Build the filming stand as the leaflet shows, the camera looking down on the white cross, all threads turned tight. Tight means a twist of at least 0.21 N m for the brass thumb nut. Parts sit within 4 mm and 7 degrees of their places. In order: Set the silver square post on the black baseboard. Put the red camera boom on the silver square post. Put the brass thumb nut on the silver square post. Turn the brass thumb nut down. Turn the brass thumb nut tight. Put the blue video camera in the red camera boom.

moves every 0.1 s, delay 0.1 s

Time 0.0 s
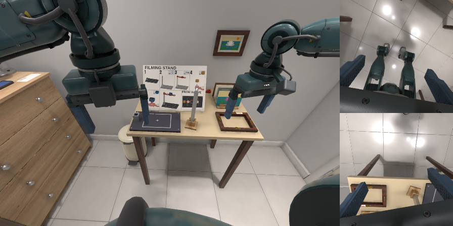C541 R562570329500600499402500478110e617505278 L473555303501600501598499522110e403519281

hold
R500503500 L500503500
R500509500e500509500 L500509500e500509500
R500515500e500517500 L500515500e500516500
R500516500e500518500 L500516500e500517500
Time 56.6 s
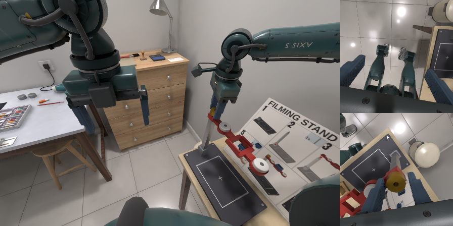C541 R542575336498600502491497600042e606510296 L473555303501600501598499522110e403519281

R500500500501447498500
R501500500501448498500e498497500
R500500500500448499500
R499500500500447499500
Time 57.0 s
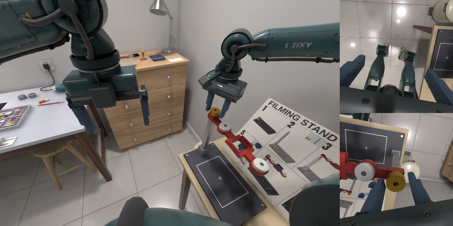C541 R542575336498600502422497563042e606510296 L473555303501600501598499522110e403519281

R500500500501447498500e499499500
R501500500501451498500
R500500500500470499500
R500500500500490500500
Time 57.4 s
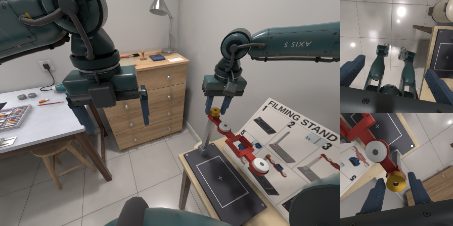C541 R542575336499600501400499491042e605510296 L473555303501600501598499522110e403519281

hold
hold
R500500500500500500460
R500500500500500500460
R500500500500500500460
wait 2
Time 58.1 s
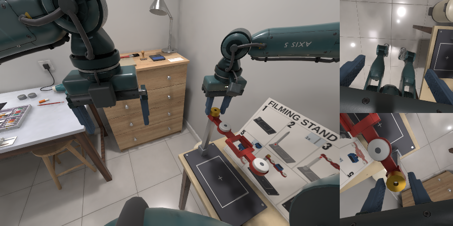C541 R542575336499600501401499490042e605510296 L473555303501600501598499522110e403519281

hold
R500500500500500500467
hold
R500500500500504500500
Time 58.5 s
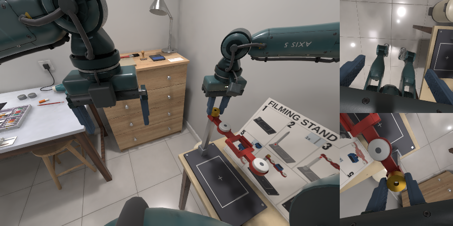C541 R542575336499600501401499490031e605510296 L473555303501600501598499522110e403519281

R500500500500523501500
R500500500499543501500
R500500500499551501500
R500500500500553502500
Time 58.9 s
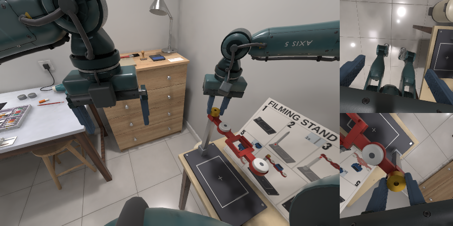C541 R542575336499600501406498533031e604507295 L473555303501600501598499522110e403519281

R499500500500553502500e498495498
R499500501500553502500
R499500501500553502500
R500500501500553503500
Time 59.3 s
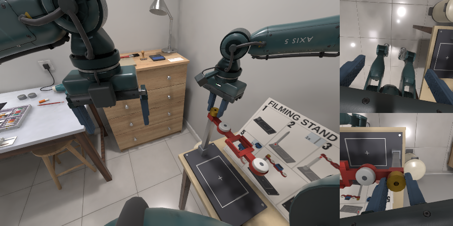C541 R542575336499600501459498591031e602503294 L473555303501600501598499522110e403519281

R500500501501553503500e499493496
R500500501501553502500
R499500501501553502500
R499501501501553501500
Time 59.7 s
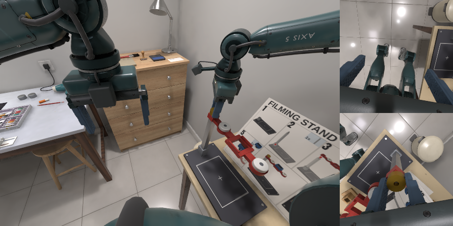C541 R542575336499600502538499593031e601499293 L473555303501600501598499522110e403519281

R500501501500553501500e494490496
R501501501500554501500e499497498
R501500501500554501500e500499499
R500500501501553501500e500500500
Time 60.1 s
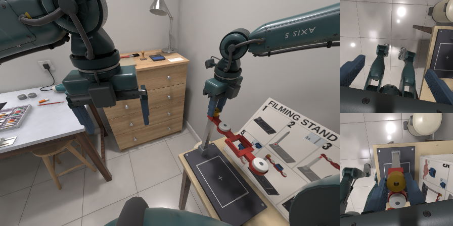C541 R542575336499600502593500536031e599497292 L473555303501600501598499522110e403519281

R500500501501553501500e500499500
R500501500500553501500e500500500
R500501500500553501500e500499500
R500501500500553501500e500501501
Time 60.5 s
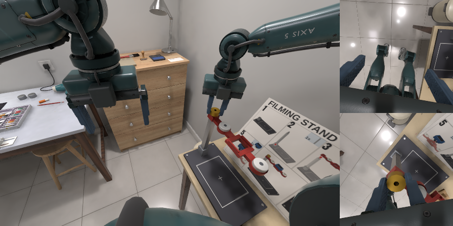C541 R542575336500600502590501457031e599497292 L473555303501600501598499522110e403519281

R500501501500553502500e500500500
R500501501500554502500e501501500
R500501500500554502500e501501500
R500501500500553502500
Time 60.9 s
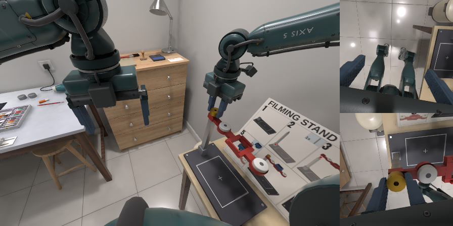C541 R542575336500600501531501405031e598497292 L473555303501600501598499522110e403519281

R500501500500553502500e494491496
R499501501501550501500
R500501501501531501500
hold
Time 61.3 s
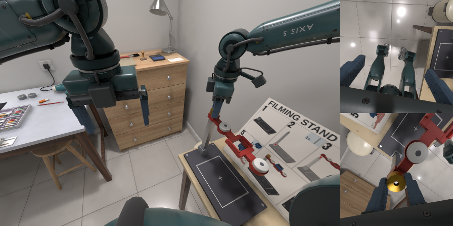C541 R542575336500600500463500407031e596493291 L473555303501600501598499522110e403519281

hold
R500501500501500500500
hold
R500501500501500500511
hold
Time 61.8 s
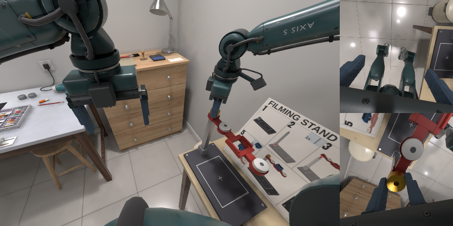C541 R542575336499600501455500411031e595492291 L473555303501600501598499522110e403519281

R500500501
hold
R500500500500496500500
R500500500500477499500e506508503
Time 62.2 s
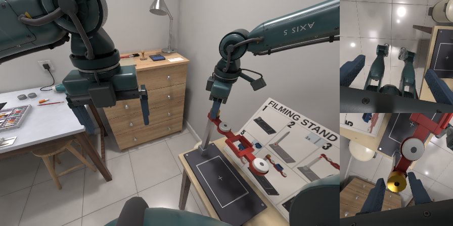C541 R542575336499600501455501411042e595492291 L473555303501600501598499522110e403519281

R500500500501458499500
R500500500501449499500
R500500500501447498500
R500500500500447498500e508513505
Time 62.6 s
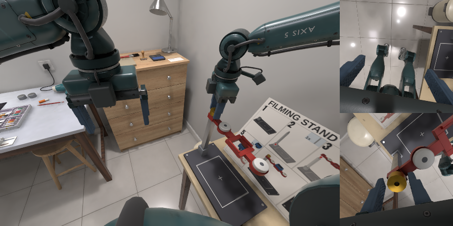C541 R542575336500600502517502401042e599497292 L473555303501600501598499522110e403519281

R500500500500448498500
R500500501501448499500
R500500500501448499500
R500500500501447499500e506511503
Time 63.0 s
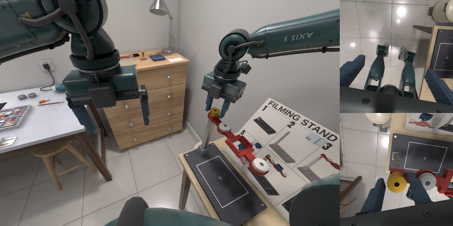C541 R542576336500600502576502436042e601501293 L473555303501600501598499522110e403519281

R500500500500447498500
R500500500500447498500
R500500500501447499500e504510502
R500500500501448499500
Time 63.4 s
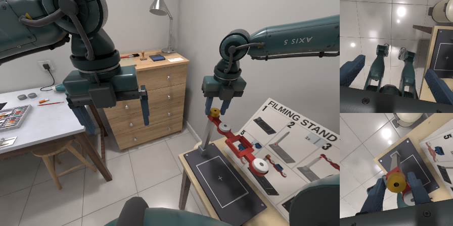C541 R542576336500600502599500511042e603505295 L473555303501600501598499522110e403519281

R500500500501448499500e504510502
R500500500501447499500
R500501500500447498500
R500500500501447498500e501507503
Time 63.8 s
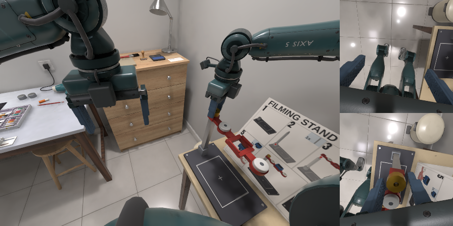C541 R542575336498600503561499579042e605509295 L473555303501600501598499522110e403519281

R500500500501447499500e501501500
R500500500500448499500
R499499500501448498500
R500500500501447498500
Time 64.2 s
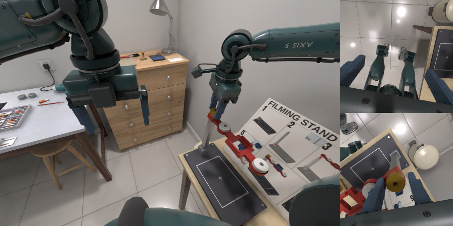C541 R542576337498600502476497597042e605510296 L473555303501600501598499522110e403519281

R500500500500447499500e499499500
R500500500500448499500
R500500500501447498500
R500500500501447498500e499498500
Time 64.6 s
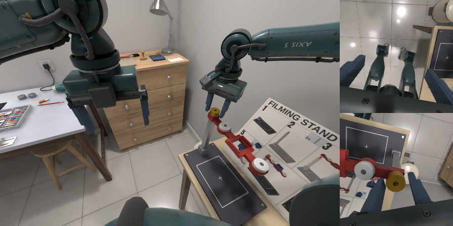C541 R542575336498600502413498550042e605510296 L473555303501600501598499522110e403519281

R500500500501451499500
R500500500500470499500
R500500500500490500500
R500500500
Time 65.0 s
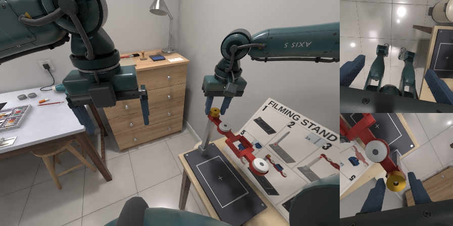C541 R542576336499600501400499495042e605510296 L473555303501600501598499522110e403519281

R500500500500500500500
R500500500
R500500500500500500460
R500500500500500500460
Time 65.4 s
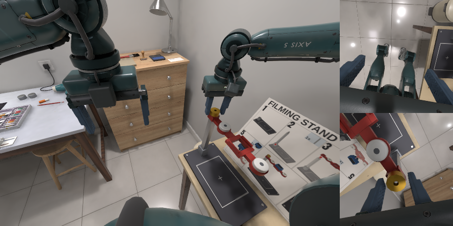C541 R542575336498600501400499494042e605510296 L473555303501600501598499522110e403519281

R500500500500500500460
hold
R500500500500504500500
R500500500500523500500
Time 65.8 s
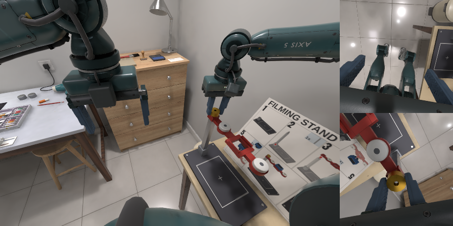C541 R542576336498600501400498495031e605510296 L473555303501600501598499522110e403519281

R500500500499543501500
R500500500499551502500
R500500500499553502500e499494497
R499500500500553502500
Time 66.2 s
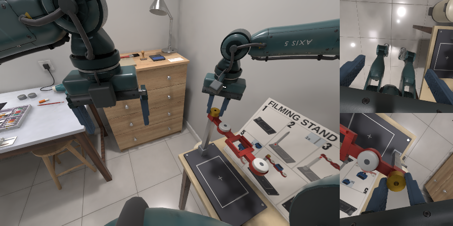C541 R542576336499600502411498546031e604507295 L473555303501600501598499522110e403519281

R499500500500553502500
R499500501500553502500e498493497
R500500501500553503500
R500500501500553503500
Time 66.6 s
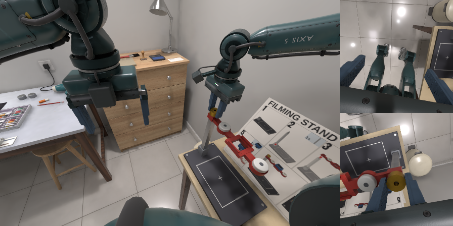C541 R542575336499600501482498598031e602503294 L473555303501600501598499522110e403519281

R499500501501553502500
R499500501501554502500e495491497
R500500501501554502500
R500500501501553501500
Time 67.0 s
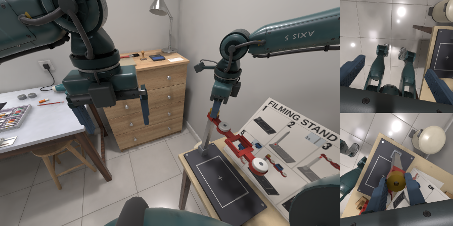C541 R542576336499600502551499586031e600499293 L473555303501600501598499522110e403519281

R500500501500553501500e497496499
R500500501500553501500e500500500
R501500501500553501500e501502501
R500500500500553501500
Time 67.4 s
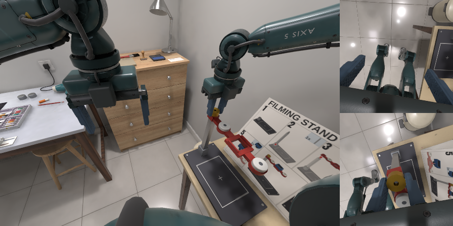C541 R542576336499600502598500522031e599497292 L473555303501600501598499522110e403519281

R500500500500553501500e501501500
R500500500501553501500e501501500
R500500501500554502500e502502500
R500500500500554502500e500500500
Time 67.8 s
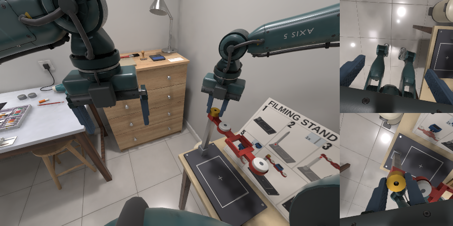C541 R542576336500600502583501445031e598497292 L473555303501600501598499522110e403519281

R500500500500553502500e502502500
R500501500500553502500e501500499
R500501501500553502500
R499501501500553502500e493489496
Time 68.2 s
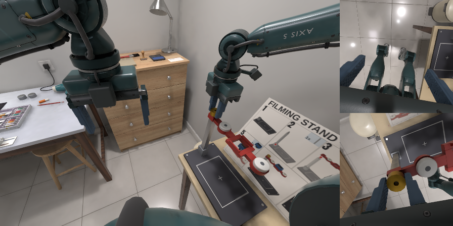C541 R542576336500600501507501400031e597495292 L473555303501600501598499522110e403519281

R499501500501550501500
R500501500501531501500
R501500501501511501500
hold
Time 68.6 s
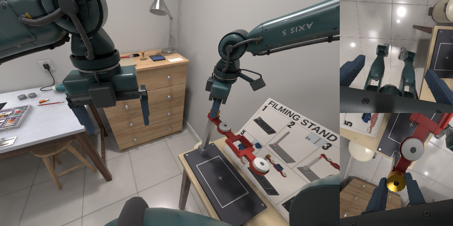C541 R542576336499600501452500412031e595492291 L473555303501600501598499522110e403519281

R500500501501500500500
hold
R500500500501500500511
hold
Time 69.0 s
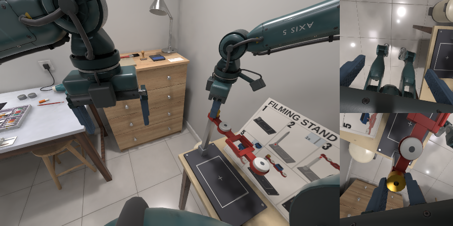C541 R542576336499600501451500413031e595492291 L473555303501600501598499522110e403519281

hold
hold
R500500500500496500500
R500500500500477499500
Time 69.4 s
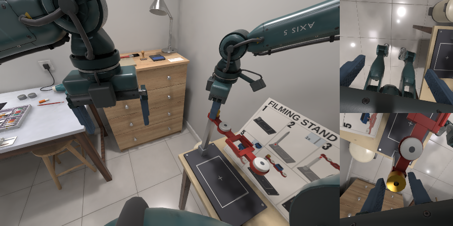C541 R542576336499600501453501412042e595492290 L473555303501600501598499522110e403519281

R500500500501458499500
R500501500501449499500
R500501500501448498500
R500500500501448498500e508513505
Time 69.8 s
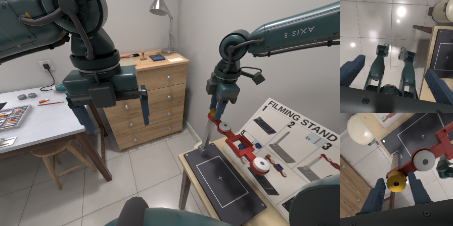C541 R542576336500600502522502403042e598496292 L473555303501600501598499522110e403519281

R500500500500447498500
R500500500500447499500
R500500501501448499500e507511502
R500500500501448498500
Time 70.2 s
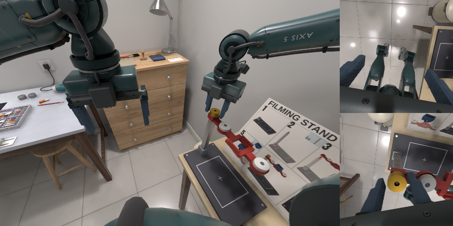C541 R542576336500600502580502440042e601500293 L473555303501600501598499522110e403519281

R500500500501447498500
R500500500500447499500e506511503
R500500500500447499500
R500500500501448499500
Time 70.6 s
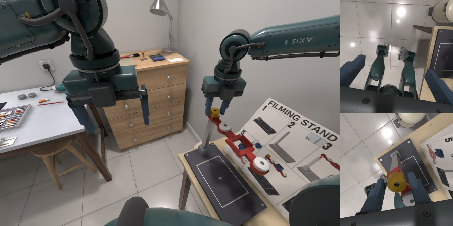C541 R542576337499600502599500516042e603504294 L473555303501600501598499522110e403519281

R500500500501448499500e504509502
R500500500501447498500
R500500500501447498500
R500500500500447499500e503508502
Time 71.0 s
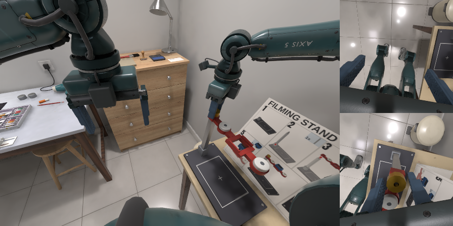C541 R542576336499600503548498588042e605508295 L473555303501600501598499522110e403519281

R500500500500448499500
R500501500501448498500e500500500
R499500500501447498500
R499499500501447499500
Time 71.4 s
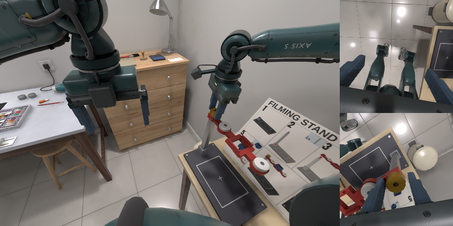C541 R541576336499600502470497595042e605510296 L473555303501600501598499522110e403519281

R500500500500447499500
R501500500500447498500e499498500
R500500500501448498500
R500500500501448499500
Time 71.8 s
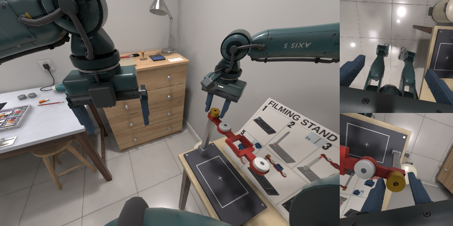C541 R542576336499600502410498545042e605510296 L473555303501600501598499522110e403519281

R500500500500451499500e500498499
R500500500500469499500
R500500500
hold
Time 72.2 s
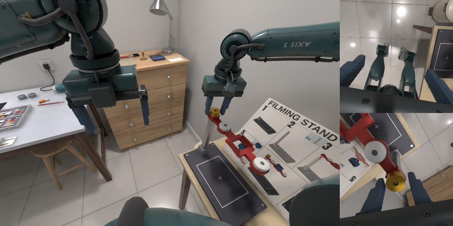C541 R542576336499600501400499498042e605509296 L473555303501600501598499522110e403519281

hold
hold
R500500500500500500460
R500500500500500500460
R500500500500500500462
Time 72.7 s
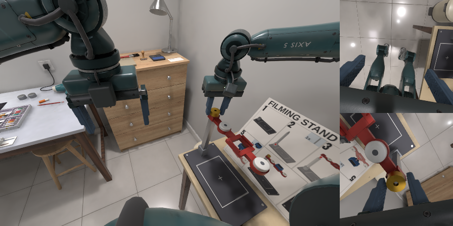C541 R542576336499600501400499499032e605509296 L473555303501600501598499522110e403519281

hold
R500500500500504500500
R500500500500523501500
R500500500500542501500
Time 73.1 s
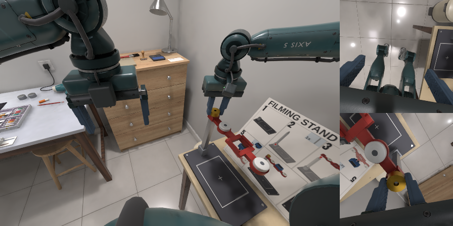C541 R542576336499600501401498514031e605509295 L473555303501600501598499522110e403519281

R499500500500551501500
R499500500500553502500
R500500501500553502500
R500500501500553502500e498494497
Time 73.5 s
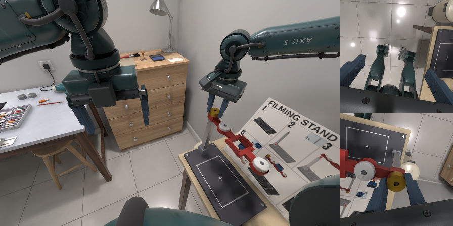C541 R542576336499600501432498574031e603505295 L473555303501600501598499522110e403519281

R500500501500553502500
R499500501501553502500
R499500501501553502500
R500500501501553502500e497491496
